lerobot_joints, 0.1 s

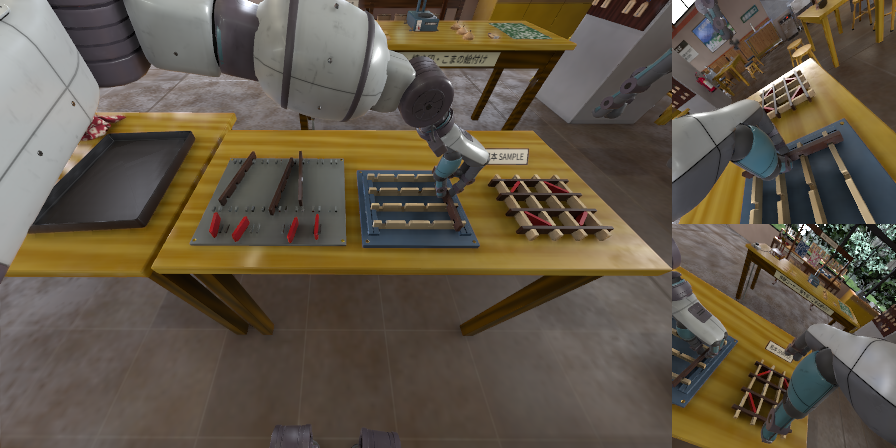R joints 125 90 -64 125 -97 80 -145, 593 -447 240, 0 0 -100, 100 0 0, 119, tips 21 -14 152, 30 130 154, 6 130 155. L joints 138 15 -107 100 97 -35 4, 657 -246 45, 1 -4 -100, -18 98 -5, 0, tips 21 -47 153, 24 -71 155, 9 -55 81. Torso joints 286. Base. Head 3 52. Camera 251 3 420, 61 3 -79, 4 -100 0
{"right_j1.pos": 124.9, "right_j2.pos": 90.2, "right_j3.pos": -64.1, "right_j4.pos": 124.8, "right_j5.pos": -96.8, "right_j6.pos": 80.0, "right_j7.pos": -144.7, "right_grip.pos": 100, "right_thumb_x.pos": 21.3, "right_thumb_y.pos": -13.6, "right_thumb_z.pos": 151.9, "right_index_x.pos": 29.9, "right_index_y.pos": 129.6, "right_index_z.pos": 153.6, "right_middle_x.pos": 5.8, "right_middle_y.pos": 130.3, "right_middle_z.pos": 154.5, "left_j1.pos": 138.3, "left_j2.pos": 14.6, "left_j3.pos": -107.4, "left_j4.pos": 99.9, "left_j5.pos": 96.8, "left_j6.pos": -34.6, "left_j7.pos": 4.0, "left_grip.pos": 0, "left_thumb_x.pos": 21.2, "left_thumb_y.pos": -47.1, "left_thumb_z.pos": 153.3, "left_index_x.pos": 24.2, "left_index_y.pos": -71.1, "left_index_z.pos": 154.9, "left_middle_x.pos": 8.8, "left_middle_y.pos": -54.8, "left_middle_z.pos": 81.0, "t1.pos": 286.4, "forward.pos": 0.0, "left.pos": 0.0, "turn_left.pos": 0.0, "pan.pos": 2.6, "tilt.pos": 52.1}

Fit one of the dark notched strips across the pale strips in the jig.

{"right_j1.pos": 124.9, "right_j2.pos": 90.2, "right_j3.pos": -64.1, "right_j4.pos": 124.8, "right_j5.pos": -96.8, "right_j6.pos": 80.0, "right_j7.pos": -144.7, "right_grip.pos": 100, "right_thumb_x.pos": 21.2, "right_thumb_y.pos": -13.5, "right_thumb_z.pos": 151.9, "right_index_x.pos": 30.0, "right_index_y.pos": 129.5, "right_index_z.pos": 153.6, "right_middle_x.pos": 5.7, "right_middle_y.pos": 130.2, "right_middle_z.pos": 154.5, "left_j1.pos": 138.6, "left_j2.pos": 14.6, "left_j3.pos": -107.9, "left_j4.pos": 100.3, "left_j5.pos": 95.5, "left_j6.pos": -34.0, "left_j7.pos": 5.3, "left_grip.pos": 0, "left_thumb_x.pos": 23.7, "left_thumb_y.pos": -66.6, "left_thumb_z.pos": 146.3, "left_index_x.pos": 27.7, "left_index_y.pos": -51.6, "left_index_z.pos": 147.9, "left_middle_x.pos": 8.7, "left_middle_y.pos": -54.7, "left_middle_z.pos": 80.8, "t1.pos": 286.4, "forward.pos": -0.1, "left.pos": -0.1, "turn_left.pos": 0.0, "pan.pos": 2.5, "tilt.pos": 52.1}
